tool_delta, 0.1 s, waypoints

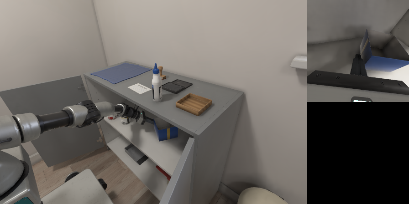R -17 704 868, 82 57 7, 16 -11 -98, 0. Camera 730, -4 51 86, 100 7 0

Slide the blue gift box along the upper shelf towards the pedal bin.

R511529520
